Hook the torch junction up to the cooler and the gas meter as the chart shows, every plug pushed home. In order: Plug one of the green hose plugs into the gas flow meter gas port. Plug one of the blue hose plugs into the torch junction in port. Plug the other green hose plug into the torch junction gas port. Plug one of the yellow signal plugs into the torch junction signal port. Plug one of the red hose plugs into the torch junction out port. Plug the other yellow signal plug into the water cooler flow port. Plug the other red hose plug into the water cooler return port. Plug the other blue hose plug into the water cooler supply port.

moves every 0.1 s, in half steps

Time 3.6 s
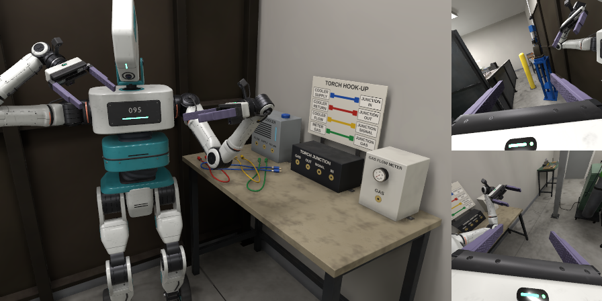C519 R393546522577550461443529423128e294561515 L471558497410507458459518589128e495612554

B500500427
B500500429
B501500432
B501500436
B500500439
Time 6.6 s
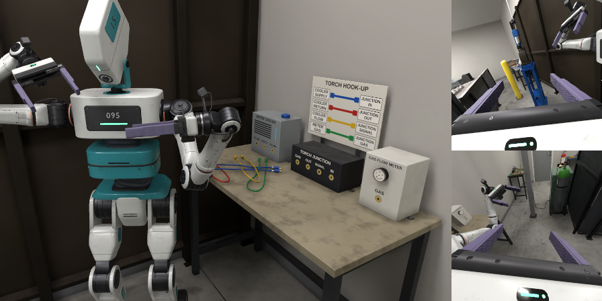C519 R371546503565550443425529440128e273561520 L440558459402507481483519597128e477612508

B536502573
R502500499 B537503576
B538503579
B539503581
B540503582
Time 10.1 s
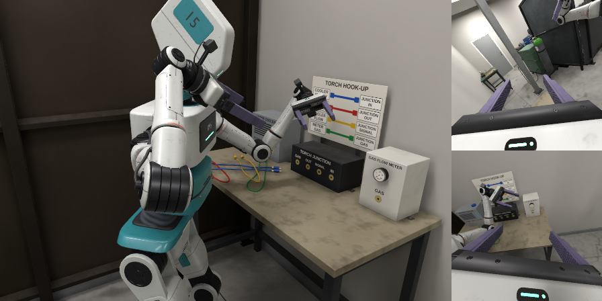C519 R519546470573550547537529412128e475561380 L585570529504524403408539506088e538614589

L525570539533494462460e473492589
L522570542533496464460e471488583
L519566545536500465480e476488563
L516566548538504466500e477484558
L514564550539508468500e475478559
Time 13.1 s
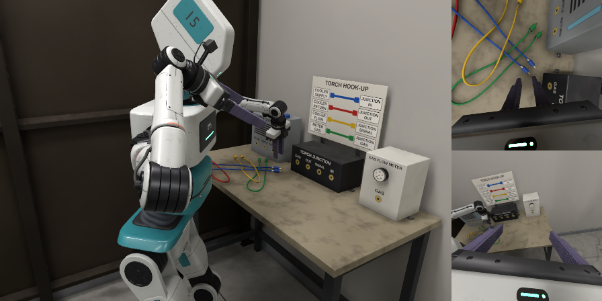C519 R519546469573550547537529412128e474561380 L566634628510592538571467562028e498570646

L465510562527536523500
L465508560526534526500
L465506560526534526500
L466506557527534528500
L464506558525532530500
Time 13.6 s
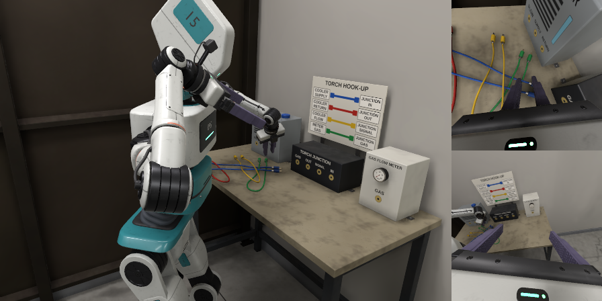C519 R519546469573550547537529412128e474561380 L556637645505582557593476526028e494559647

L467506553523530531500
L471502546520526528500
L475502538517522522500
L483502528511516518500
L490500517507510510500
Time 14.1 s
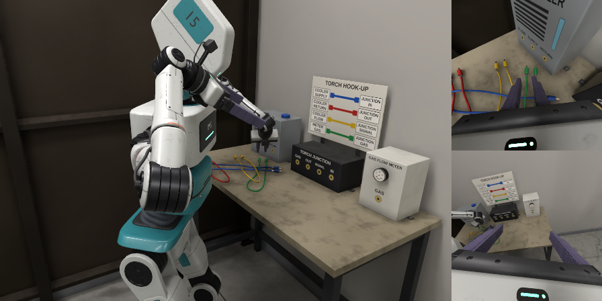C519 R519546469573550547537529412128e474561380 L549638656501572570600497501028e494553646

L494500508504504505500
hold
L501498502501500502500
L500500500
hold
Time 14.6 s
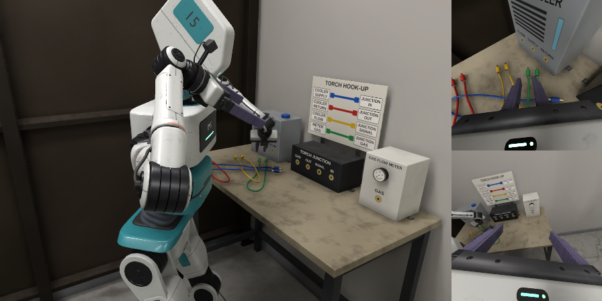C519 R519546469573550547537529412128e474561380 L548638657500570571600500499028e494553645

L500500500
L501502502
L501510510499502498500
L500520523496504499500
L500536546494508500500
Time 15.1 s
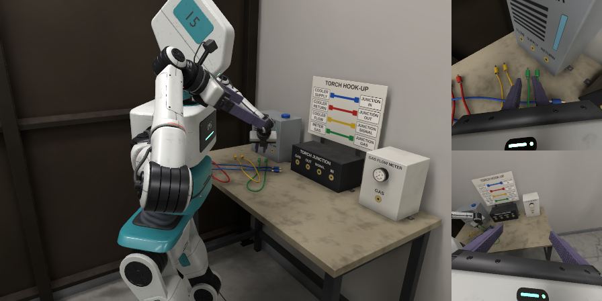C519 R519546469573550547537529412128e474561380 L549641661502572570600500497028e493551645

L503552562492512500500
L505562563490514501500
L505564555490512501500
L503554539
L502538522
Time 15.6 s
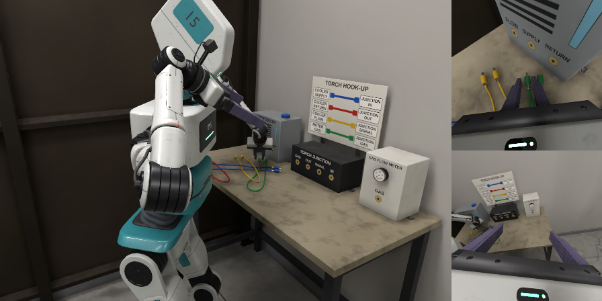C519 R519546470573550547537529412128e474561380 L549656675508576564599500488028e493551645

L503522510
L501510504500502500500
hold
hold
hold
L500500500500500500472
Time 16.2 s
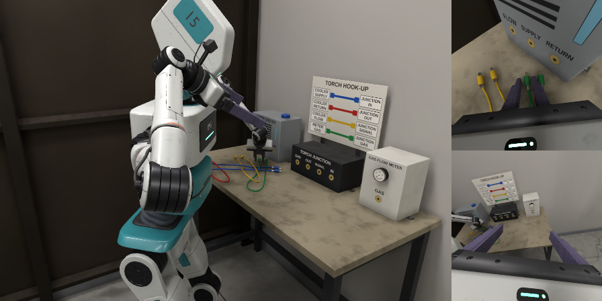C519 R519546469573550547537529412128e474561380 L549658676508576564599500487028e493553645

hold
hold
hold
hold
hold
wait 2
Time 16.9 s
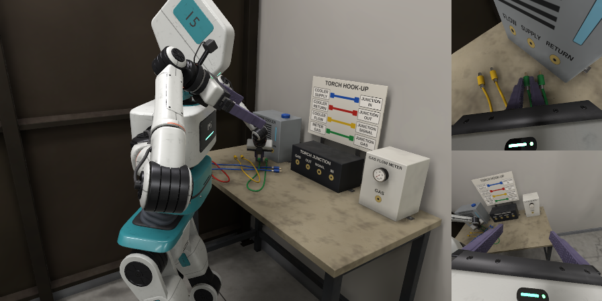C519 R519546469573550547537529412128e474561380 L549658676508576564599500487016e493553645

L500486500
L503468495498502499500
L517450472497508497500
L531442448496512495500
L542446428494514493500
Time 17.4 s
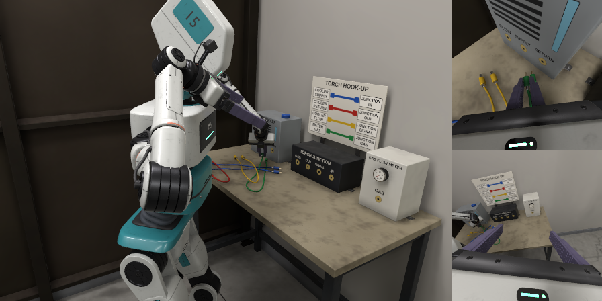C519 R519546469573550547537529412128e474561380 L554647668515577562598497481016e491545644

L547456416494516493500
L549466409494516493500
L552472406494516493500
L552476406494516493500
L554480406494516493500
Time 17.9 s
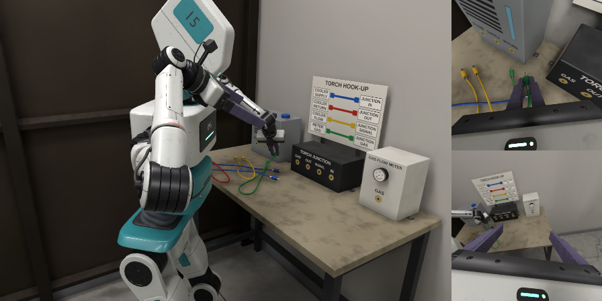C519 R519546469573550547537529412128e474561380 L568639644528579555594489467016e493550645

L554484406494516493500
L554486404494516493500
L553486408493516491500
L553488408493514491500
L554490406496516493500
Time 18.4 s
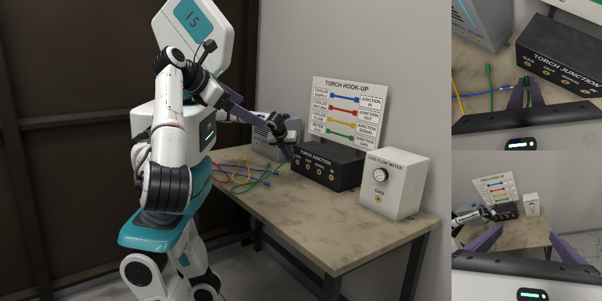C519 R518546470573550547537529412128e475561380 L581635621540580545588482456016e502586643

L555492401496516493500
L555494399495516491500
L555496401493516491500
L554496404494516493500
L553498402494518493500
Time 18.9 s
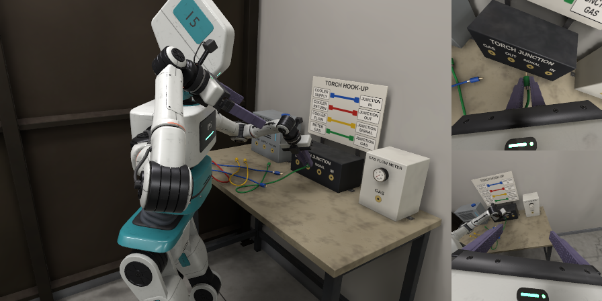C519 R519546470573550547537529412128e475560380 L598634592552579534578474443016e519605627

L553500402493518491500
L554500404493516491500
L554502404493516491500
L556504403493516491500
L554506404492516492500
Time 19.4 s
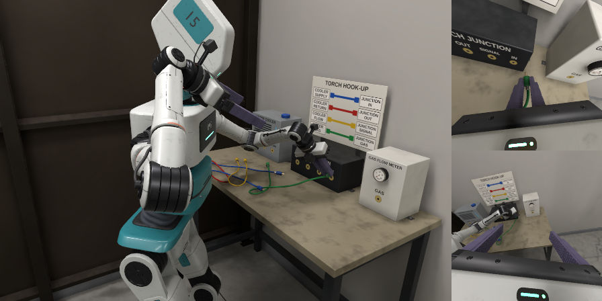C519 R519546469573550547537529412128e475560380 L613634565561576522566466433016e531610610

L554508404492516494500
L554510406494516493500
L556514405493516491500
L559518406493518491500
L558520411493516491500
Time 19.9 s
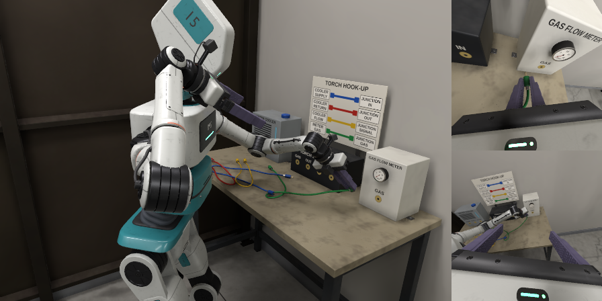C519 R519546469573550547537529412128e475560380 L629638540568573508553459426016e539611593

L554522427494514493500
L549526445494512493500
L537524471495508495500
L524518489
L513510501
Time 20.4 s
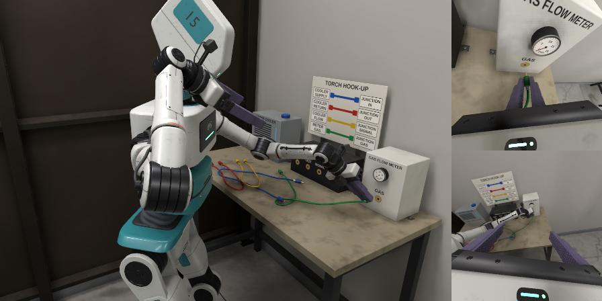C519 R519546470573550547537529412128e475561380 L639644530571571500546454424016e542611584

L506504498500500500500
L502502499
hold
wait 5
L501500502
hold
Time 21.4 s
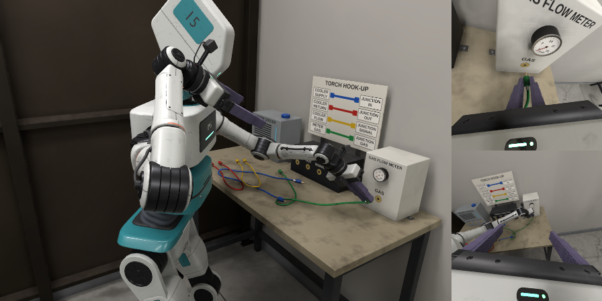C519 R519546469573550547537529412128e474561380 L640645530571571500545454423016e542611584

hold
hold
hold
hold
hold
L512500507
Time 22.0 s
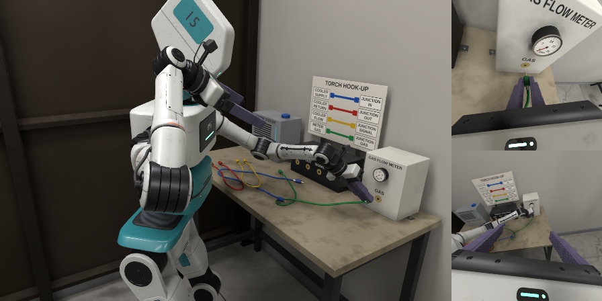C519 R519546469573550547537529412128e474561380 L640645530571571500545454423016e542611584

L525502514500500500500
L529502515
L525502514
L517502508
L509504502
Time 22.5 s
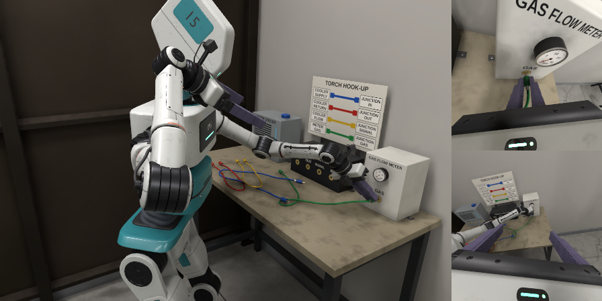C519 R519546469573550547537529412128e474561380 L646645533571571500545454423016e543609583

L507502504
L508500508
L508500508
hold
hold
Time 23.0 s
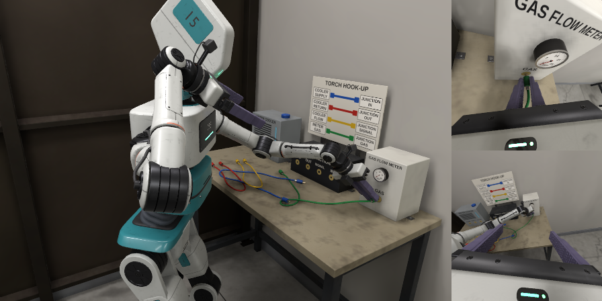C519 R518546469573550547537529412128e474561380 L646645534571571499545454423016e543609583

L523500514
L538500523
L535500521
L533500520
L513498511
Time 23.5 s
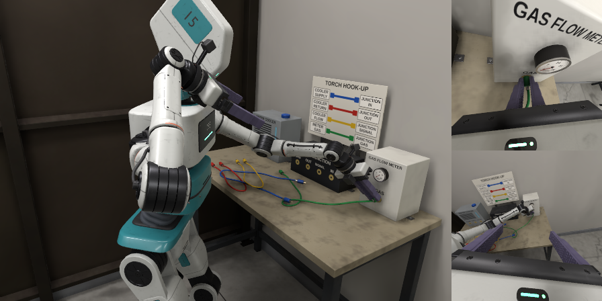C519 R518546469573549547537529412128e474561380 L649646535569572499546455423016e544607582

L499498502
L496496501
L496496501
hold
L498496499
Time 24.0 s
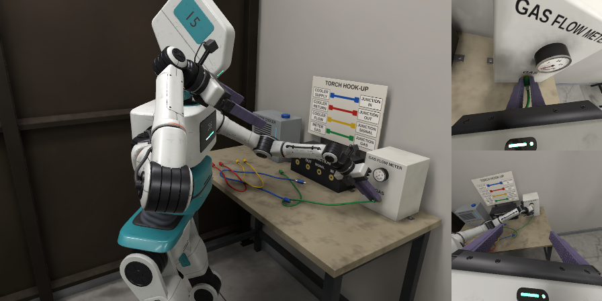C519 R519546469573550547537529412128e475561380 L649646535571571499545454423016e544608583

hold
L498496499500500500512
hold
hold
hold
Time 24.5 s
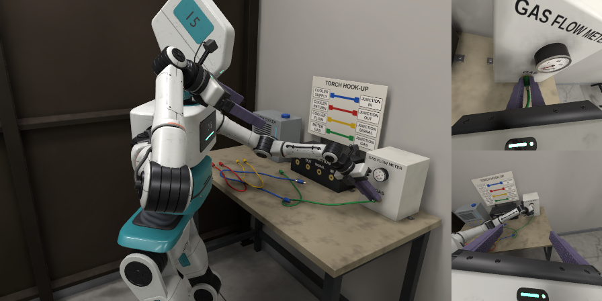C519 R519546470573550547537529412128e474561380 L649646535571571499545455423018e544608583

hold
hold
L498502501
L488492501
L476480503
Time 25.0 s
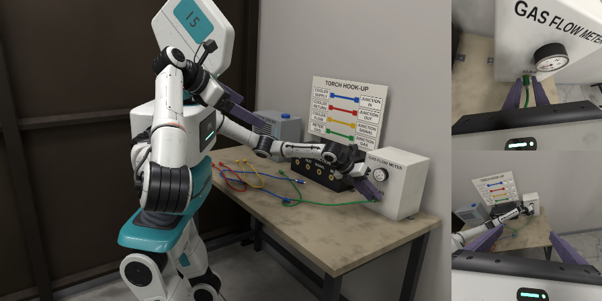C519 R519546469573550547537529412128e474561380 L647645534571571500545454423028e543608583

L458466514502502499500
L440458529
L431462551502504499500
L429476564502504501500
L431484573502506501500
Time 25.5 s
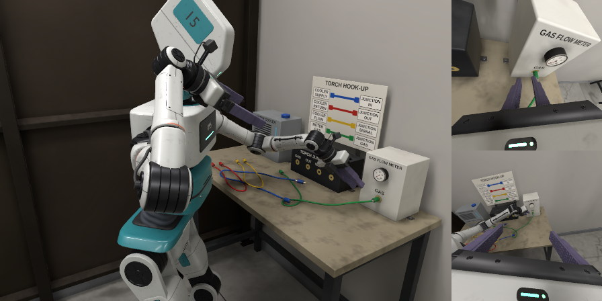C519 R519546470573550547537529412128e474561380 L632635544571570499543455421028e537610600

L432488575504508501500e450500589
L433490579505508503500
L433492579505510503500
L435492581507512502500
L435494581509514502500
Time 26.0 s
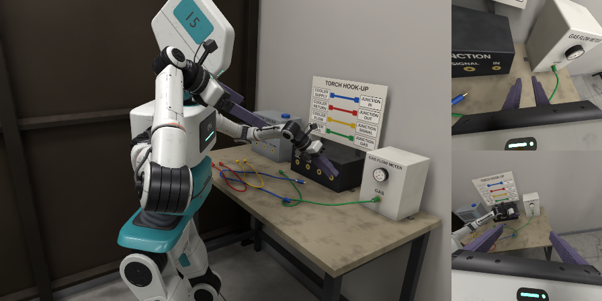C519 R519546470573550547537529412128e475561380 L613632565571571496536459416028e521605625

L435496581509516502500
L435496579511518501500
L442496568511520501500
L450498560511522501500
L454498557513522503500e443332525
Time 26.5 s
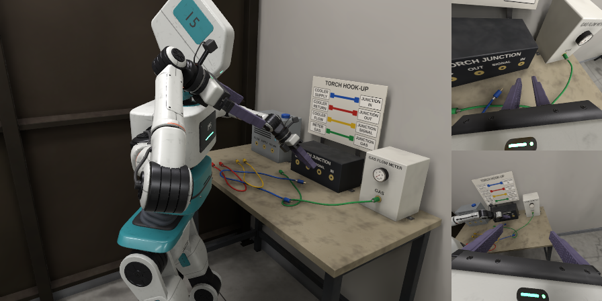C519 R518546470573550547537529412128e475561380 L598631583570571491522467408028e499575646

L451500555515526502500e448322500
L451500553515530502500
L453500555515530502500
L458502551515532502500
L464504548517532501500
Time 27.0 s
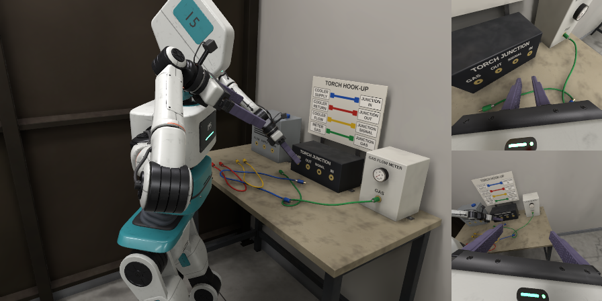C519 R518546470573550547537529412128e475561380 L584632599565574483495482402028e488537641

L466504543517530501500
L467508536517530501500
L472510533517532501500
L478514527515528502500
L486516518513522501500
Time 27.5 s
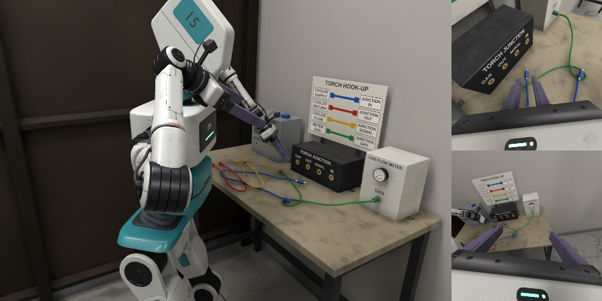C519 R519546469573550547537529412128e475561380 L576634609559578477467497406028e490522631

L493516510508514500500
L497512505
L499508502501502502500
L502504499
hold
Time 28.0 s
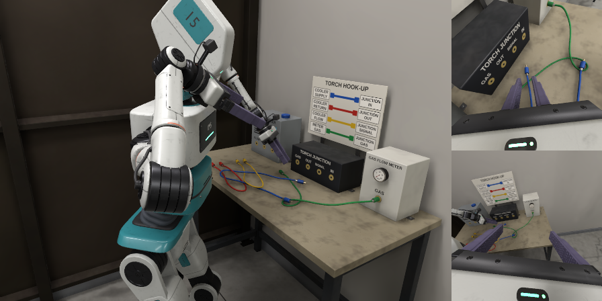C519 R519546470573550547537529412128e475561380 L575636610556579476460500408028e492523631

hold
L499500502
L500500500
L503502497
L511512495501500502500
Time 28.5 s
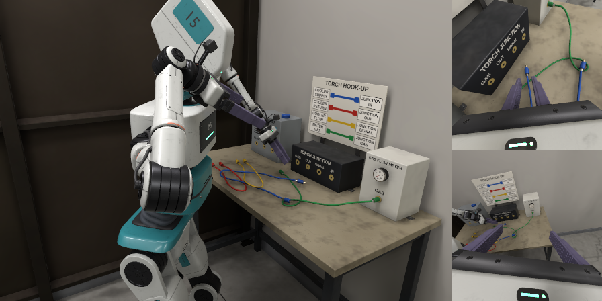C519 R519546469573550547537529412128e475561380 L575637610556579476460500408028e492523632

L523524492504502507500
L542542486508502512500
L556556478509502516500
L556568476507504517500
L546570481506504515500
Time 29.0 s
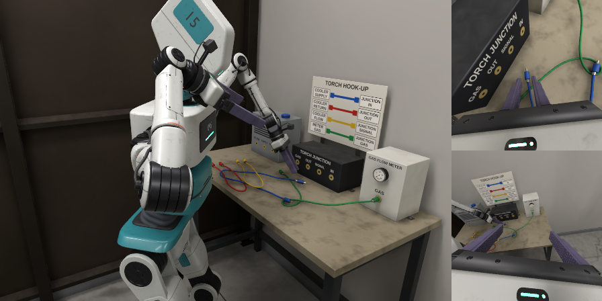C519 R519546469573550547537529412128e475561380 L587649606546586479458500409028e516527622

L530556487505502509500
L516538491
L507520496
L504508499
L502502499
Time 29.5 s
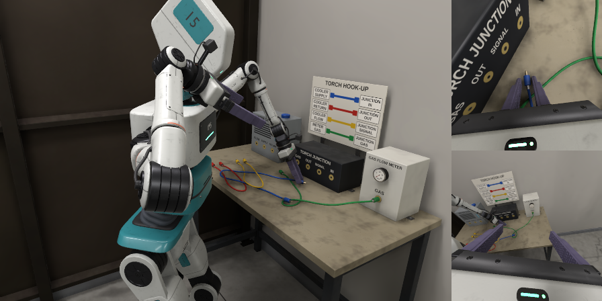C519 R519546470573550547537529412128e475561380 L591659604542589480457500410028e526534619

hold
hold
L500500500500500500472
hold
hold
hold
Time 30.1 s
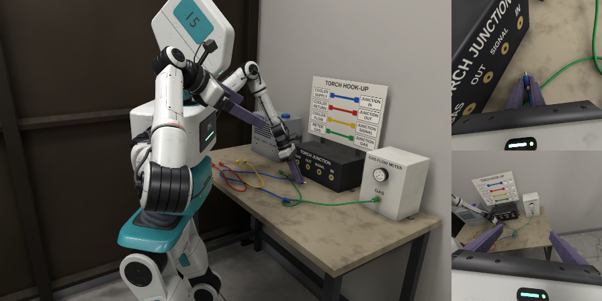C519 R519546469573550547537529412128e475561380 L591659603542588480457500410017e526534620

hold
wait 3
L500486500500498500500
L500468500500494500500
R500500500 L501452498500484500500
L504442493498472499500
